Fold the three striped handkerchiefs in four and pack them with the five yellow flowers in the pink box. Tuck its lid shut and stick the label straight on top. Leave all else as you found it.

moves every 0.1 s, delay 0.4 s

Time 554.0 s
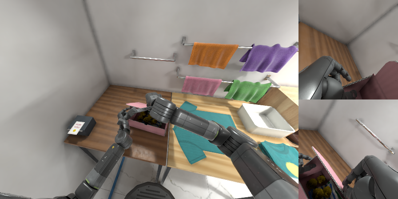C544 R500603345495595530484469594000t512540622i519550625m507543568r490541560l478540555e579594291 L468633366549510587587488452013t515473624i515433626m506456568r490460560l478460555e429633246 E508542

Lr500500502
Lr500500502
Lm500499501l501500501
L500499499
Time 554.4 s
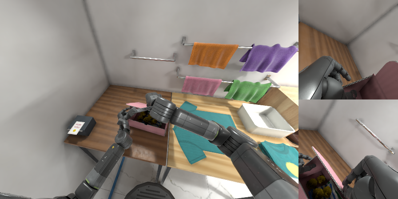C544 R500603345495595530484469594000t512540622i519550625m507543568r490541560l478540555e579594291 L468633366549510587587488452011t515472624i515434626m506458573r490460564l478460558e429633246 E508542

L499499496
L496498492e501501490
L494496487e504501482
L492495484e501500480
L491494482l500501500e494499481
Rt501502500 L491495483e490498483
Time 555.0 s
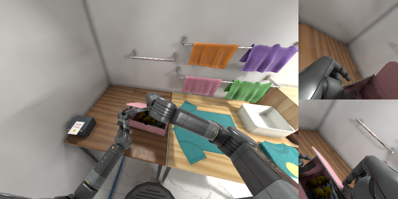C544 R500603345495595530484469594000t512540622i519550625m507543568r490541560l478540555e579594291 L468633365549510587587488452012t515472624i515434626m506456574r490460566l479460559e429633245 E508542

Ri500502500 L492495486
L495496490
L498498494
hold
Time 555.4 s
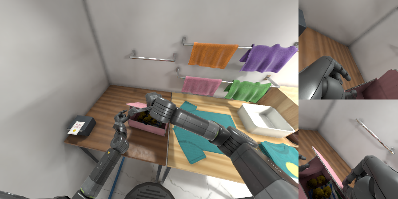C544 R500603345495595530484469594000t512540622i519550625m507543568r490541560l478540555e579594291 L464631359549510587587488452012t515472624i515434626m506456574r490460566l479461559e428633239 E508542

hold
L500499500
hold
Le506501497
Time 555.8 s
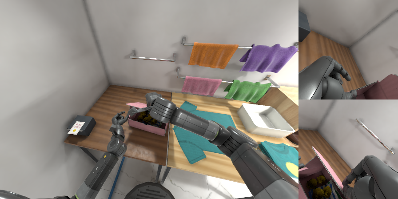C544 R501603345495595530484469594000t512540622i519550625m507543568r490541560l478540555e579594291 L462630356549510587587488453012t515472624i515434626m506456574r490460566l479461559e426633234 E508542

Le520503491
Le532504487
Le537504486
Le536502488
Lt499501500i500499499e533501490
L497498501499501501500t499507500i500494499e513500497
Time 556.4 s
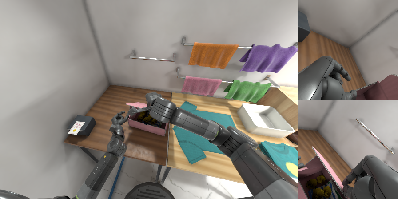C544 R501603345495595530484469594000t512540622i519550625m507543568r490541560l478540555e579594291 L462630356549510587587488452012t515472624i515434626m506456574r490460566l479461559e429633233 E508542

L494497502497503504500t500512500i500488500
Ri500503500 L489495503495506507500t500516500i500484500
L486494504493508509500t500517500i500483500
L484493505491509511500t500518500i500483500
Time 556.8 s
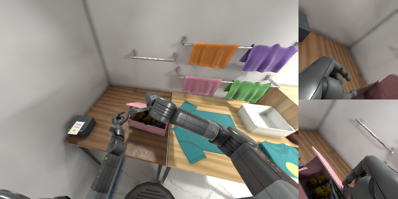C544 R500603345495595530484469594000t512540622i519550625m507543568r490541560l478540555e579594291 L462630356549510587587488452012t515472624i515434626m506456574r490460566l479461559e442634228 E508542

L485493505490509512500t500518500i500482500
L486493505489510513500t500518499i500484499
Ri500502500 L488494505489510513500i500490498
L490494504490510512500
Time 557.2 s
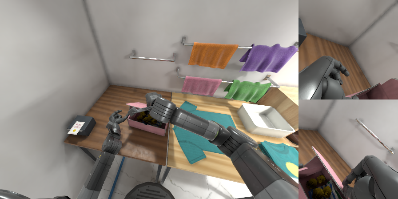C544 R500603345495595530484469594000t512540622i519550625m507543568r490541560l478540555e579594291 L458629357553519582584491447037t515489624i515417625m506456574r490460566l479461559e430633231 E508542

L493496504490510512500
L495497504493513511500
L496497506496516508500e460466520
L497498506499518506500e462464517
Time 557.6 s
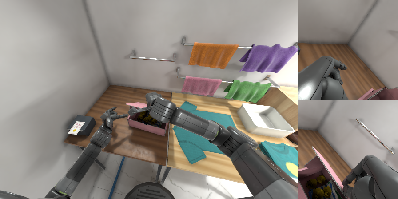C544 R501603345495595530484469594000t512540622i519550625m507543568r490541560l478540555e579594291 L453627359559539571578497437069t515511623i515397625m506456574r490460566l479461559e408626242 E508542

L497498508499518505500e466463518
L498499509499518505500e471462520
L499498510499518505500e474460523
L500498511500518505500e478460525
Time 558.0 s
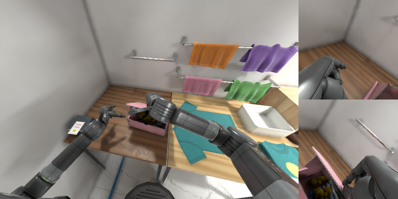C544 R501603345495595530484469594000t512540622i519550625m507543568r490541560l478540555e579594291 L451627360563554556566501425071t515512623i515395624m506456574r490460566l479461559e392615251 E508542

L500499511500518505500
L500499511499518505500
L501499511499518505500
L501498509500515503500
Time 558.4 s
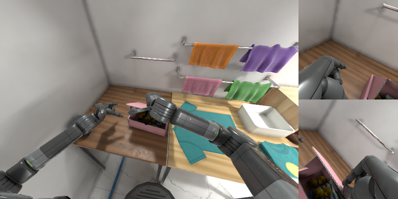C544 R501603345495595530484469594000t512540622i519550625m507543568r490541560l478540555e579594291 L450627363571559539546504411071t515512623i515395624m506456574r490460566l479461559e381601259 E508542

L501498507501512501500
L501499505501509500500
L501499505501508499500
L502501506501509498500
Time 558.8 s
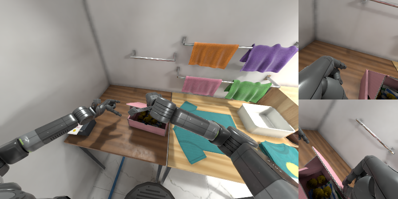C544 R501603345495595530484469594000t512540622i519550625m507543568r490541560l478540555e580594290 L451628367574564520522505403071t515512623i515395624m506456574r490460566l479461559e376585270 E508542

L503500507502511496500
L504501507503512494500e514528503
L506501508503513492500
L507502510504515491500
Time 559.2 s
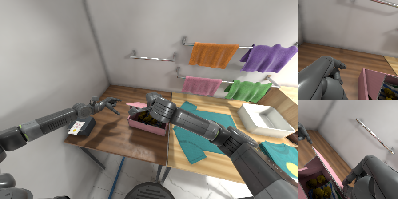C544 R501603345495595530484469594000t512540622i519550625m507543568r490541560l478540555e580594290 L450628369575565510508507401071t515512623i515395624m506456574r490460566l479461559e376577276 E508542

L508503510504516491500
L508503509504516491500
L510503507505514491500
L512504505506511489500
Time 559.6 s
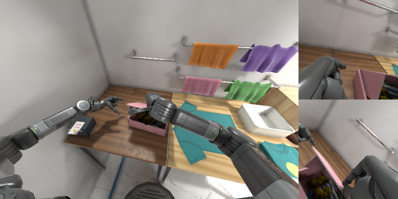C544 R501603345495595530484469594000t512540622i519550625m507543568r490541560l478540555e580594290 L452629372581559500493509401071t515512623i515395624m506456574r490460566l479461559e381587278 E508542

L515506502508507488500
L517506500509503487500
L517506498508501489500
L514504498506500492500
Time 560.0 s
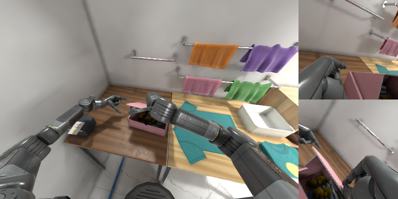C544 R501603345495595530484469594000t512540622i519550625m507543568r490541560l478540555e580594290 L455630375586548485474517405071t515512623i515395624m506456574r490460566l479461559e393598285 E508542

hold
hold
hold
L501499499500500500500
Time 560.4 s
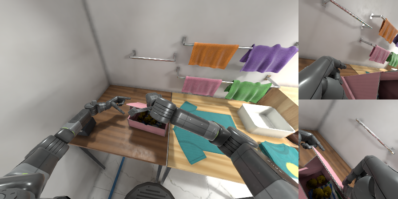C544 R501603345495595530484469594000t512540622i519550625m507543568r490541560l478540555e579594290 L461632376592535484472531409071t515512623i515395624m506456574r490460566l479461559e404605288 E508542

hold
L503499499
L504499498
L507500498
L509501497
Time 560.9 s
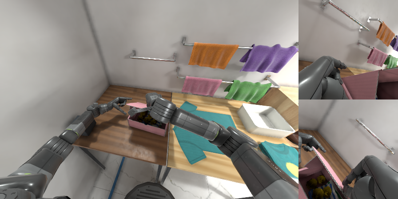C544 R501603345495595530484469594000t512540622i519550625m507543568r490541560l478540555e579594290 L463633376593532485473535410071t515512623i515395624m506456574r490460566l479461559e406607289 E508542

L511501497
Ri500503500 L512502496
L512502496
L511502497
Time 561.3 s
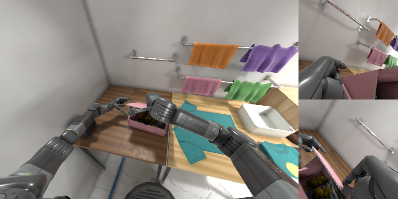C544 R501603345495595530484469594000t512540622i519550625m507543568r490541560l478540555e579594290 L464633376594532485473535410071t515512623i515395624m506456574r490460566l479461559e407607288 E508542

L510501497
Ri500502500 L509501498
L508502498
L506502498
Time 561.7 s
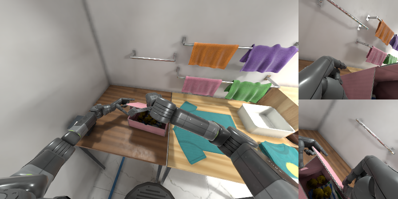C544 R501603345495595530484469594000t512540622i519550625m507543568r490541560l478540555e579594290 L468634375593532485473535410071t515512623i515395624m506456574r490460566l479461559e408609288 E508542

L505502498499500500500
L505501499497500501500
L505501499496500501500
L504500500496500501500
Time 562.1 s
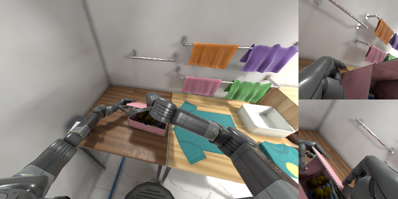C544 R501603345495595530484469594000t512540622i519550625m507543568r490541560l478540555e579594290 L472635374594532485473535410071t515512623i515395624m506456574r490460566l479461559e409610287 E508542

L504501500495500501500
L503500500495500502500
L503500500t501500500
L502500500498500501500
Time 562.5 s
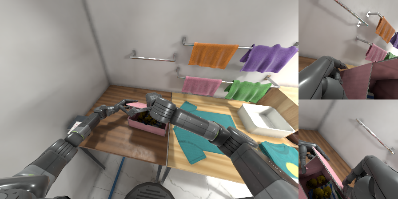C544 R501603345495595530484469594000t512540622i519550625m507543568r490541560l478540555e579594290 L473637374593532484473532409071t515512623i515395624m506456574r490460566l479461559e410610287 E508542

L502500500498500501500
L501499499
hold
Lt501499501
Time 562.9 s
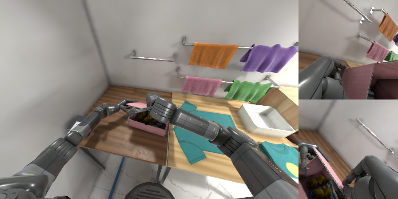C544 R501603345495595530484469594000t512540622i519550625m507543568r490541560l478540555e579594290 L474637374593533482473526407072t514513623i515395624m506456574r490460566l479461559e409609288 E508542

hold
Lt501498501i500499500
hold
Lt501497501
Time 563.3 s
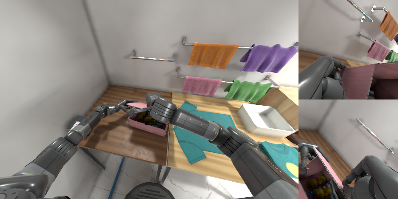C544 R501603345495595530484469594000t512540622i519550625m507543568r490541560l478540555e579594290 L474638374592533481472524407072t515513623i515395624m506456574r490460566l479461559e409609289 E508542

hold
L502498499i500501500
Lt501499500
hold
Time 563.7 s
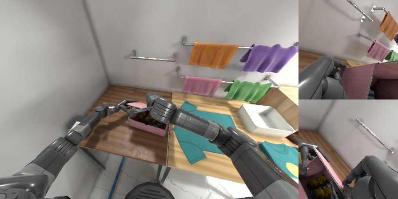C544 R501603345495595530484469594000t512541622i519550625m507543568r490541560l478540555e579594290 L474638374592533481472524407072t515512623i515394623m506456574r490460566l479461559e409609289 E508542

hold
Lt501500500
hold
Lt501501499
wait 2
Lt499501500
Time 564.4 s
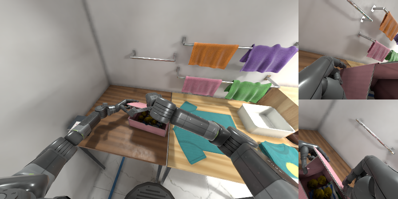C544 R501603345495595530484469594000t512541622i519550625m507543568r490541560l478540555e579594290 L475638374592533481472524407070t515511623i515395623m506456574r490460566l479461559e409609289 E508542

Lt499501501
hold
hold
hold
hold
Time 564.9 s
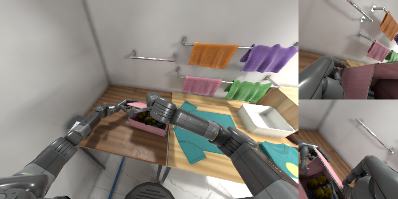C544 R501603345495595530484469594000t512541622i519550625m507543568r490541560l478540555e579594290 L475637374592533481472524407071t516512622i515395623m506456574r490460566l479461559e409609289 E508542

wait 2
Lt501498500
Ri500503500 Lt501498501
Rt501501499
hold
Lt500499500
hold
Ri500502500
hold
Rt502501500
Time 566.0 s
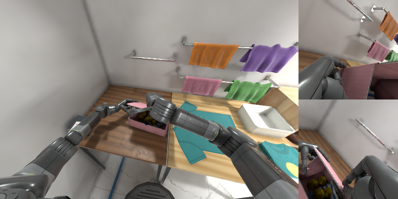C544 R501603345495595530484469594000t512540622i519550625m507543568r490541560l478540555e579594290 L475638374592533481472524407072t515513623i515394623m506456574r490460566l479461559e409609289 E508542

Lt500501500
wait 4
Lt501499500
hold
Lt500499500
R499499500500501500500
R497499501
R495499502499501500500
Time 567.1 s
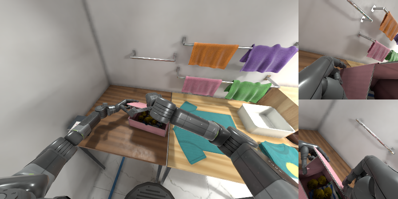C544 R501603345495595530484469594000t512540622i519549625m507543568r490541560l478540555e579594290 L475638374592533481472524407072t515512623i515394623m506456574r490460566l479461559e409609289 E508542

R493499503499501500500
R492499503
R492499503500502500500
R493499503
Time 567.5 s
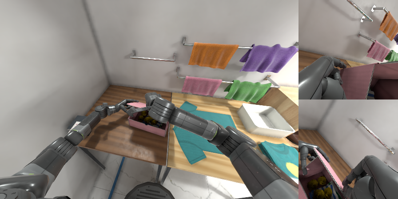C544 R500603346495595530485470594000t512540622i519549625m507543568r490541560l478540555e578594291 L475637374592533481472524407071t515512623i515394623m506456574r490460566l479461559e409609289 E508542

R493499502499502500500t501502500
R494499501499502500500
R495499501e492495505
R496499501500502500500
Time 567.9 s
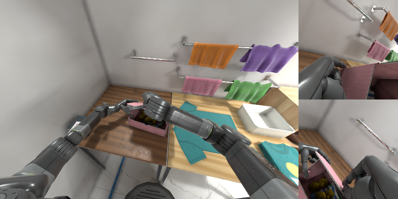C544 R496603347496596529487471595000t512540622i519549625m507543568r490541560l478540555e574594292 L475637374592533481472524407071t515512623i515394623m506456574r490460566l479461559e409609289 E508542

R496499500
R497499500499501500500i500502500
R498499499499501500500
R499500497500501500500
